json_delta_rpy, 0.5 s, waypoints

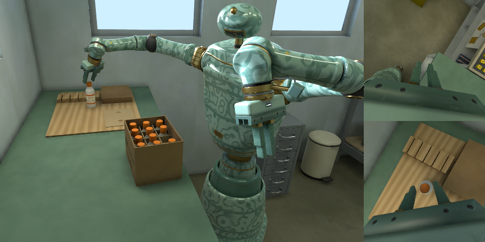R 543 -633 166, 18 -41 -89, -91 -40 0, 44. L 457 487 294, -1 35 -94, 100 0 -1, 16. Base. Camera 919 825 617, -51 -75 -43, -84 55 4

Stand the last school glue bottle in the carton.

{"right": {"position": {"x": -0.1, "y": -0.2, "z": -17.4}, "rotation": {"roll": -0.6, "pitch": -0.4, "yaw": 0.4}, "grip": 0.41}, "left": {"position": {"x": -0.1, "y": 0.6, "z": -0.1}}, "base": {"forward": -0.3, "left": 0.1, "turn_left": 0.0}}
